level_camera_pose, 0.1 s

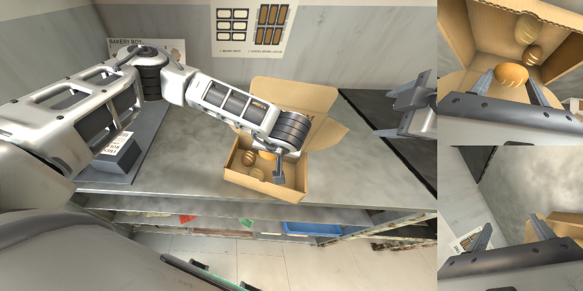R 384 204 275, 26 70 66, -25 71 -66, 80. L 164 361 300, 19 84 50, -94 0 35, 68. Base. Head 19 49. Camera 479, 0 75 66, 100 0 0
R596551319526570566475571434080 L541590325519584550406500535068 B500500500 E500500

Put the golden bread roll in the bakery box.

L548590322519584550407500536068
